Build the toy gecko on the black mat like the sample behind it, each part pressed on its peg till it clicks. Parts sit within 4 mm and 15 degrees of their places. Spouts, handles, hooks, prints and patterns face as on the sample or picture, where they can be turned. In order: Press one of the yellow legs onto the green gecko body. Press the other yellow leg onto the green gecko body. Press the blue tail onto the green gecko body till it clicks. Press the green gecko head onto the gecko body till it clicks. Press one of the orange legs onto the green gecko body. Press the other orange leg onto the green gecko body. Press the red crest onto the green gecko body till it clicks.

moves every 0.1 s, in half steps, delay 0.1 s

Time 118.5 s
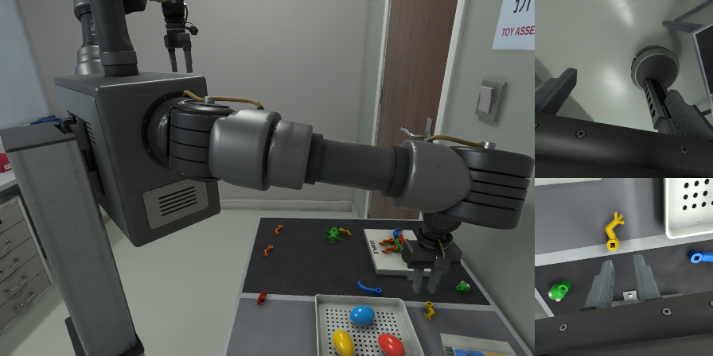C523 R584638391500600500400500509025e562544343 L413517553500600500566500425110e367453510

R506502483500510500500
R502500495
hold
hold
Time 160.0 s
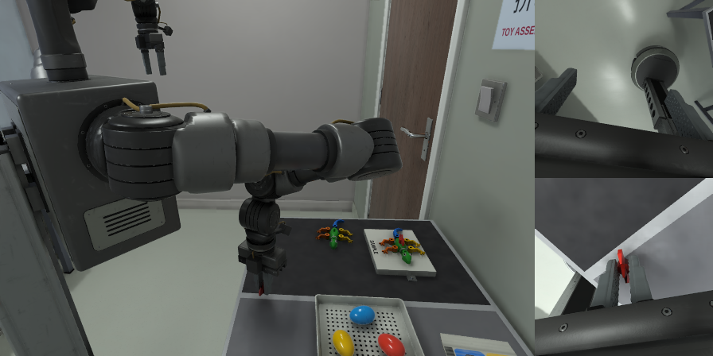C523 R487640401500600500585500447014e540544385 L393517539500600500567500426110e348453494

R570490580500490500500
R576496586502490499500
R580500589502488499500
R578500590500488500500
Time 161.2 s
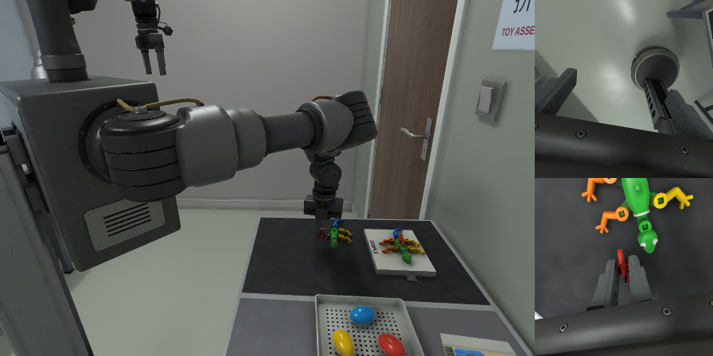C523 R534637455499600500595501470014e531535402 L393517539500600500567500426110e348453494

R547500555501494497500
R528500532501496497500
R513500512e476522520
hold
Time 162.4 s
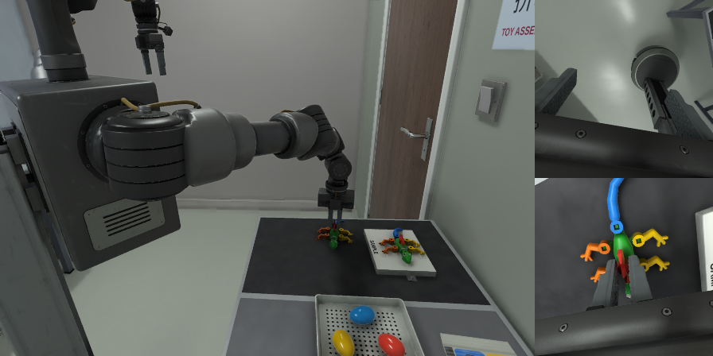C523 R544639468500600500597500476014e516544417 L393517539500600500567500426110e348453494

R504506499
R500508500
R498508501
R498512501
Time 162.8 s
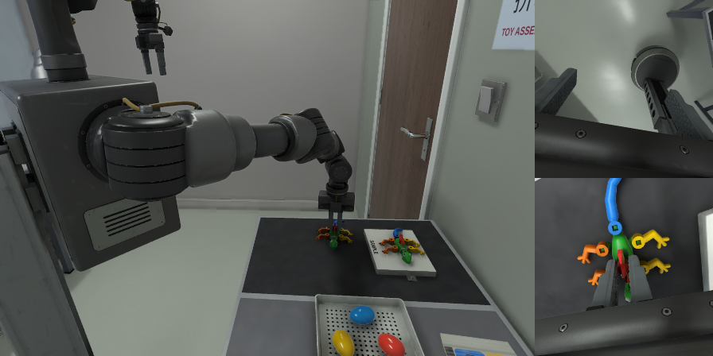C523 R545641468500600500597500476014e515546418 L393517539500600500567500426110e348453494

R500514500
hold
hold
hold
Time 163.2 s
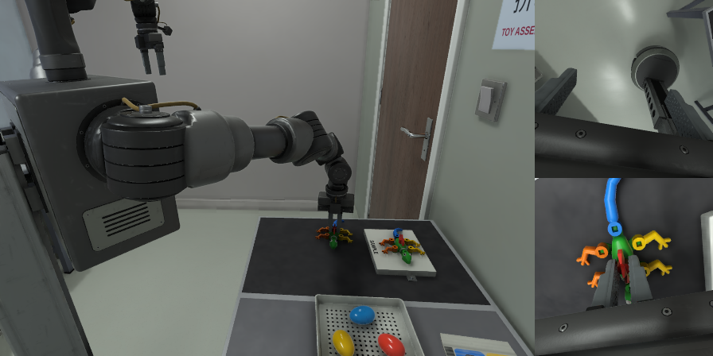C523 R545642468500600500597500476014e513548418 L393517538500600500567500426110e348453494

R499504498
R499500498500500500510
R499500498500500500506
hold
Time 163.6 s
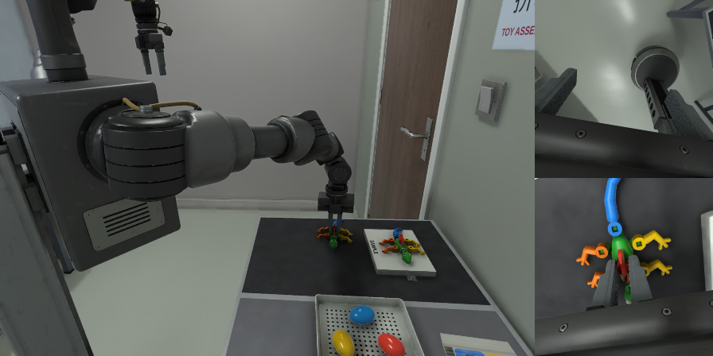C523 R545642468500600500597500476014e514547418 L393517539500600500567500426110e348453494

R500498500
R500496500
R500482500
R500466500
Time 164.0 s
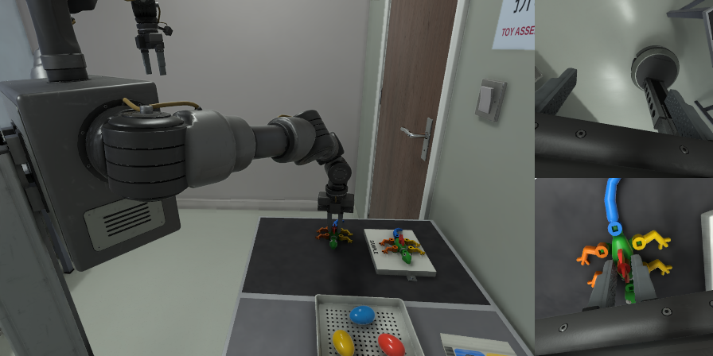C523 R544642468500600500597500476020e514547418 L393517538500600500567500426110e348453494

R498448501
R493438503500500500540
R480434510500500500540
R468436517500500500540
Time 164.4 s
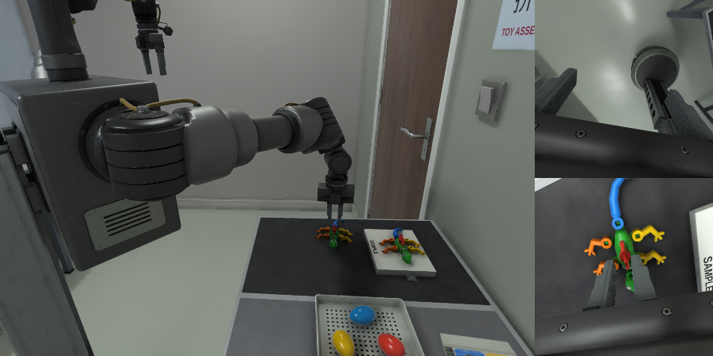C523 R544632468500600500597500476020e518538416 L394517539500600500567500426110e348453494

R456440526501500502540
R453450527499500503540
R457466523498500501540
R469480519500500500536
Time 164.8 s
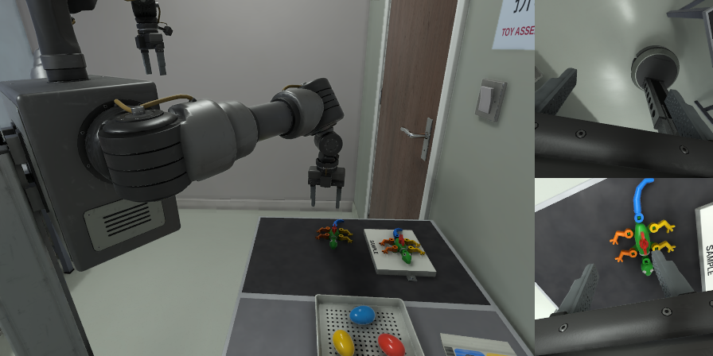C523 R536620473500600500597500476074e518529417 L393517538500600500567500426110e348453494

R484492508
R496498501
hold
hold
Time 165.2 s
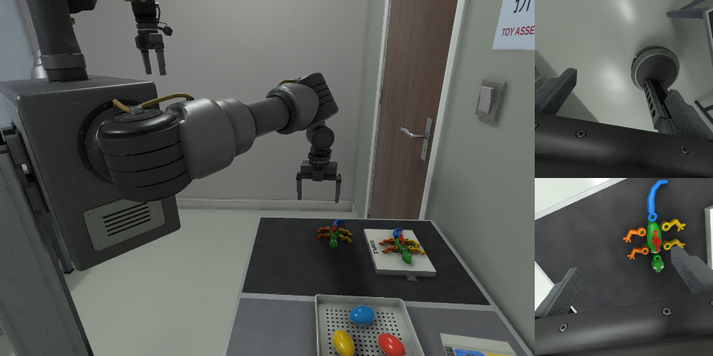C523 R531617475500600500597500476110e516527418 L393517539500600500567500426110e348453494

hold
hold
hold
hold
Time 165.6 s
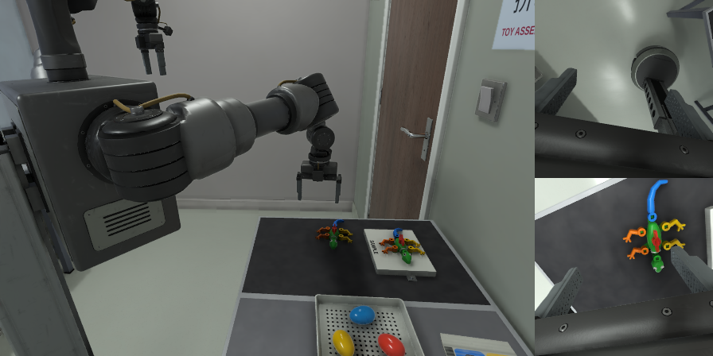C523 R532617475500600500597500476110e516528418 L393517539500600500567500426110e348453494

hold
hold
hold
hold
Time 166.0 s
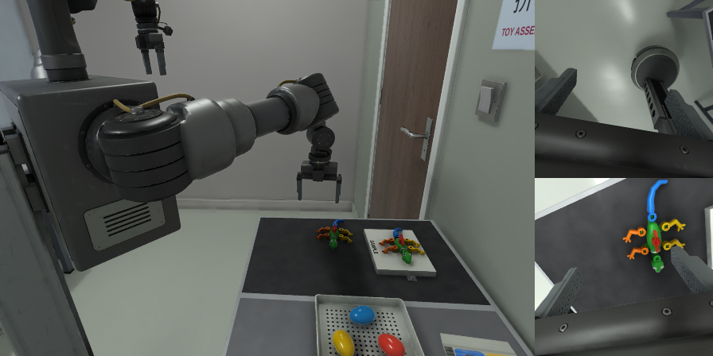C523 R532617475500600500597500476110e516528418 L393517538500600500567500426110e348453494

hold
hold
hold
hold
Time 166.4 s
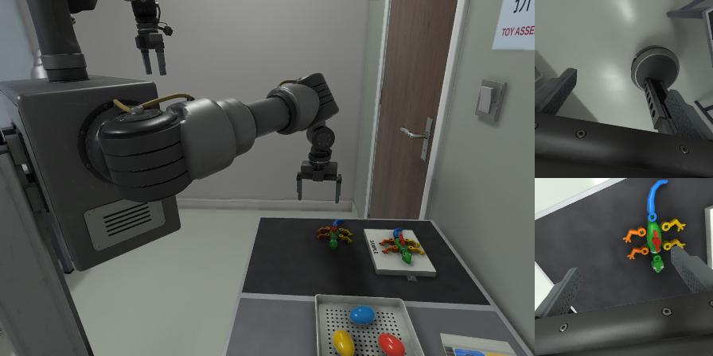C523 R532617475500600500597500476110e516528418 L393517539500600500567500426110e348453494

done
